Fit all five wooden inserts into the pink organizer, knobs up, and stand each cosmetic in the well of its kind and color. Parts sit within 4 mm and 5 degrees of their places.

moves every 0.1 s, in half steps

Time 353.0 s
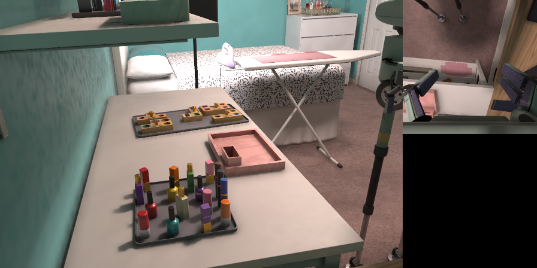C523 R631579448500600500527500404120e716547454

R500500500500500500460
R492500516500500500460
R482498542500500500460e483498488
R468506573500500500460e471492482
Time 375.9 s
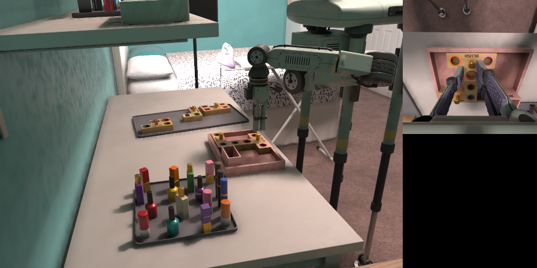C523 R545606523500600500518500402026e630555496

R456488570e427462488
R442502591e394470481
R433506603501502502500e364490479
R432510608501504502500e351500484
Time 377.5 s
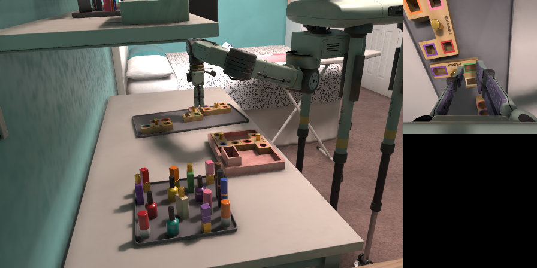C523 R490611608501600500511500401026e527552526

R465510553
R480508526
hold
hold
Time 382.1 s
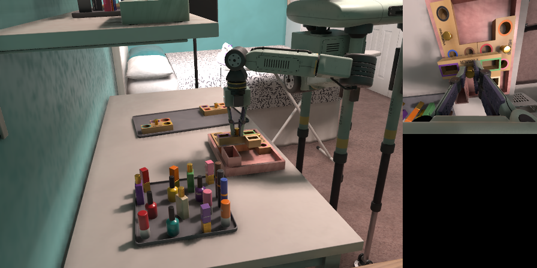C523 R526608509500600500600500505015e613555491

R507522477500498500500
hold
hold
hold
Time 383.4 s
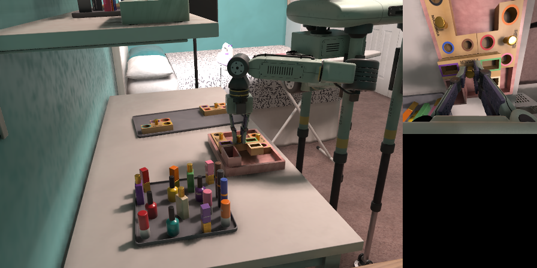C523 R527612506500600500600500505015e615558490

R500510500
R500510500
R500512500
R500512500500502500500
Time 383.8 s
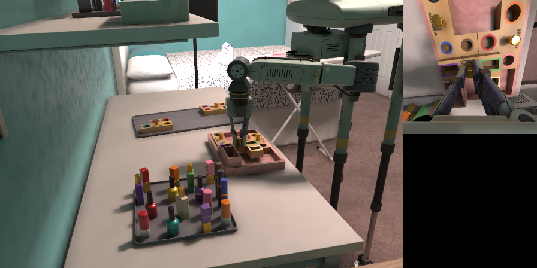C523 R527614505500600500600500505015e615559490

R500510500
R500510500
R500510500
R500512500
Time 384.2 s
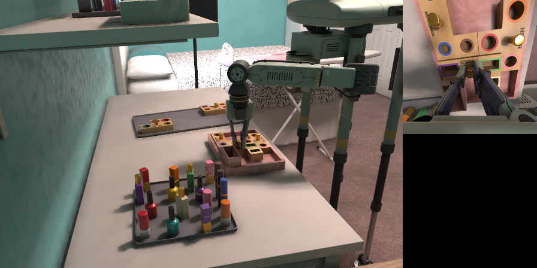C523 R527617505500600500600500504015e615561489

R500512500
hold
hold
R500502500500500500511
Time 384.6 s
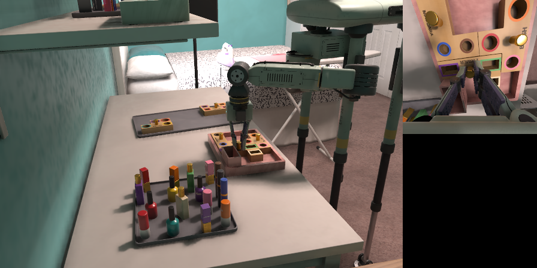C523 R527618505500600500600500504015e615561489

hold
hold
hold
hold
hold
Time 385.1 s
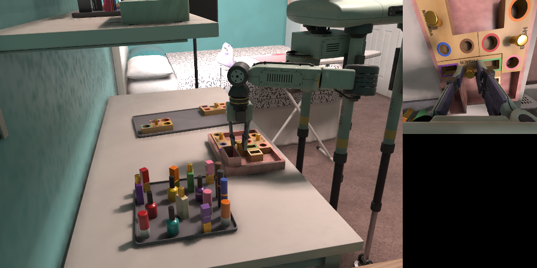C523 R527618505500600500600500504026e615561489

R500474500e501482504
R500446500e499468508
R494434505
R485442514
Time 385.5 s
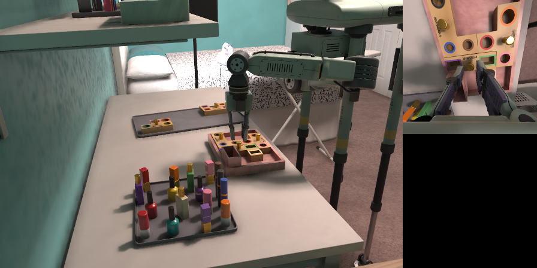C523 R526607506500600500600500504026e615557490

R466462531
R444484549500498500500
R423502567e406478500
R412508579e392476505
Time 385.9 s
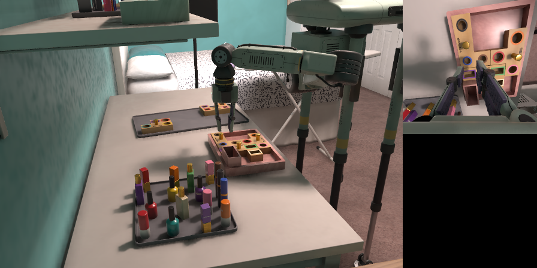C523 R513605517500600500600500505026e602552490

R408508584498498501500
R407508585
R404510585500498500500
R405510584
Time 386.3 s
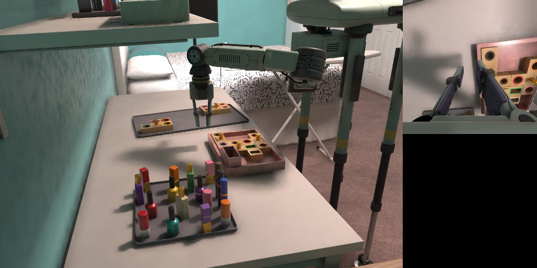C523 R493606534501600500600499507026e577549493

R404510585501498502500e379528533
R405510584500496503500
R405510584
R405508586
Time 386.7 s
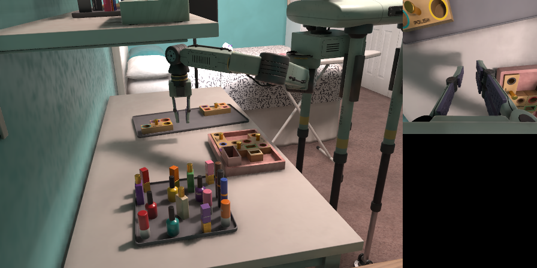C523 R473608552501600499600499509026e552553502

R405510584501498502500
R406510581e410508577
R409512581500498503500e415508583
R416512575e427512582
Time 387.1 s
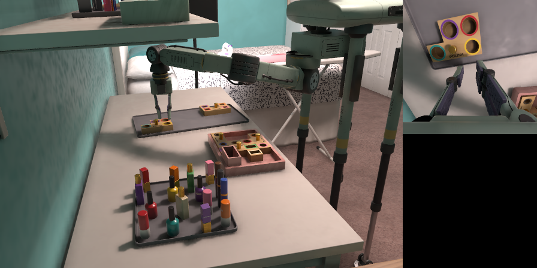C523 R454610569501600500599499510026e532555519

R436514557e446512567
R452512540
R475508520
hold
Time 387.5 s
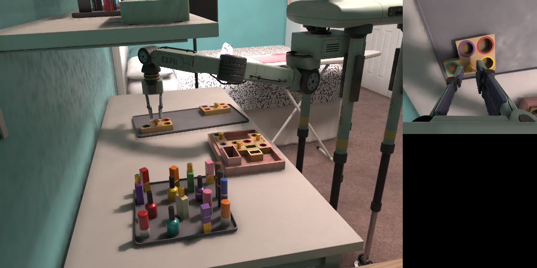C523 R445612576501600499599500510026e523558530

hold
R500500497
R500504497
R500518497
